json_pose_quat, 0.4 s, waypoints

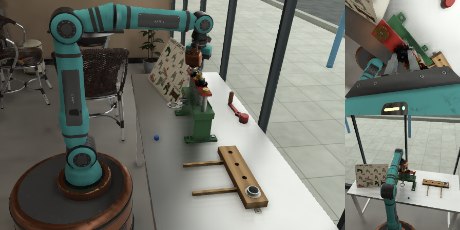R 608 67 270, 0 1 -100, 88 -48 0, 28. Base. Camera 255 -1240 810, 16 85 -50, 99 -16 5
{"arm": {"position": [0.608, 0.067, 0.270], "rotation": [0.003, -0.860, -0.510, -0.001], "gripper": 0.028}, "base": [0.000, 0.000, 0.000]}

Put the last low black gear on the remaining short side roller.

{"arm": {"position": [0.609, 0.067, 0.270], "gripper": 0.042}}
